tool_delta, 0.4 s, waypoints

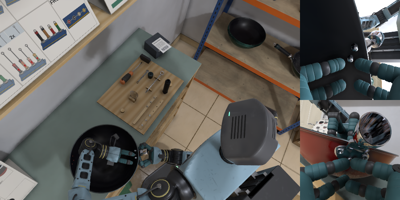R 16 1039 244, -98 -22 -4, 3 -29 96, 0, tips 19 -7 109, 19 8 109, -19 0 108, -19 -8 121. L 16 1025 219, 93 35 -13, 31 -92 -25, 12, tips 19 14 109, 19 -14 109, -19 -14 109, -19 14 109. Base. Camera 1090, 8 88 46, 100 -9 0

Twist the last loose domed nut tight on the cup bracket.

R500500500t500503498i500497498m500500500r500503499 L510518499475511382501t500500500i500500500m500500500r500500500 B500500500
